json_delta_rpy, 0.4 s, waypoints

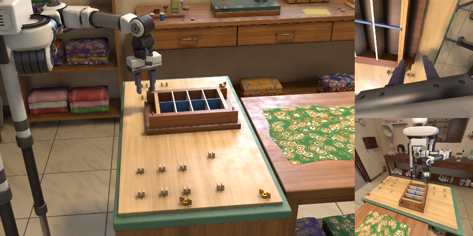R 561 169 104, 0 0 -100, -91 -41 0, 40. Base. Camera 572 -1279 743, 6 88 -46, 100 -8 -2

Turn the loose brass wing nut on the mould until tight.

{"arm": {"position": {"x": -20.8, "y": 10.5, "z": 0.0}, "rotation": {"roll": -0.3, "pitch": 0.2, "yaw": 14.8}}, "base": {"forward": -0.1, "left": 0.1, "turn_left": 0.0}}
